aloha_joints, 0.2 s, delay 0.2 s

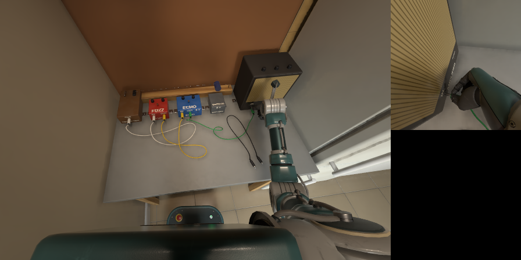R joints 16 21 2 88 8 -72 103, 615 -333 48, 58 39 -71, 8 -90 -43, 0, tips 13 41 123, 17 52 124, 6 44 72, -10 40 63, -21 40 57. Torso joints 723. Base. Head -1 59. Camera 120 -6 669, 51 -1 -86, -2 -100 0
[0.275, 0.371, 0.029, 1.529, 0.139, -1.255, 1.796, 0.00, 0.013, 0.041, 0.123, 0.017, 0.052, 0.124, 0.006, 0.044, 0.072, -0.010, 0.040, 0.063, -0.021, 0.040, 0.057, 0.723, 0.000, 0.000, 0.000, -0.022, 1.030]

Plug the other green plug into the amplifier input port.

[0.275, 0.374, 0.032, 1.534, 0.143, -1.262, 1.794, 0.11, 0.015, 0.027, 0.124, 0.015, 0.064, 0.125, 0.006, 0.044, 0.074, -0.010, 0.040, 0.065, -0.021, 0.040, 0.059, 0.723, 0.000, 0.000, 0.000, -0.023, 1.029]
